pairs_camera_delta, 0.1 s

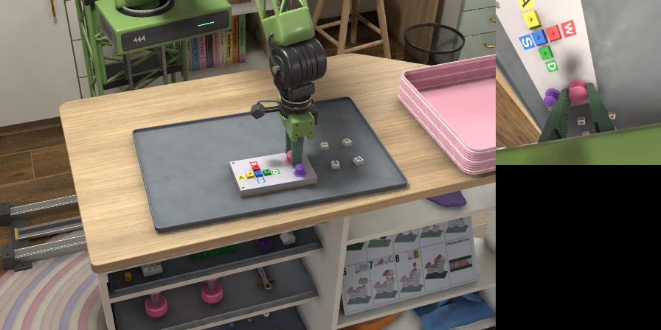R 100 -14 1565, 0 78 63, -25 -60 76, 29. Base. Camera 1004, 0 -78 -63

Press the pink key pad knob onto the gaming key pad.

position x=+0 y=+0 z=+0 rotation rx=+0.3 ry=-0.1 rz=-0.3 grip=+15 | base forward=+0 left=+0 turn_left=+0.0
